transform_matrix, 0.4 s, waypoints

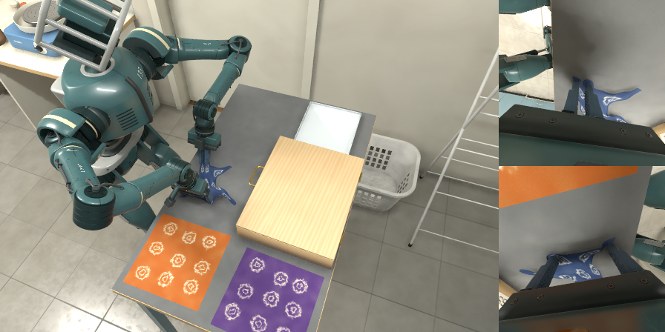R 341 -101 15, -1 21 -98, -100 -5 0, 94. L 298 45 16, -1 -31 -95, 100 0 -2, 12. Base. Camera 827 -661 1091, -27 55 -79, 92 38 -5
right matrix: 0.048 -0.999 -0.008 0.341 -0.977 -0.048 0.209 -0.101 -0.209 -0.002 -0.978 0.015; gripper: 0.094
left matrix: -0.008 1.000 -0.015 0.298 0.949 0.003 -0.314 0.045 -0.314 -0.017 -0.949 0.016; gripper: 0.012
base: 0.000 0.000 0.000

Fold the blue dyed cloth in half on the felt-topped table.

right matrix: 0.045 -0.999 -0.011 0.338 -0.982 -0.046 0.181 -0.108 -0.181 0.003 -0.983 -0.001; gripper: 0.095
left matrix: -0.010 1.000 -0.019 0.299 0.951 0.004 -0.310 0.043 -0.310 -0.021 -0.951 0.000; gripper: 0.013
